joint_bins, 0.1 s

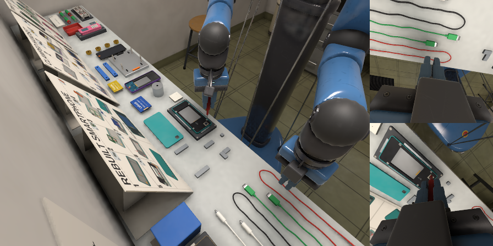R joints -41 -1 102 0 -101 167, 341 12 105, 0 0 -100, -81 59 0, 13. L joints 21 -5 108 0 -103 -21, 381 331 118, 0 0 -100, 0 -100 0, 7. Torso joints 786. Base. Camera 693 349 605, -38 -50 -78, -78 63 -2

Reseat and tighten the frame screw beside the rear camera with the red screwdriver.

128 128 127 128 129 83 0 128 128 128 128 128 128 22 128 128 128 128
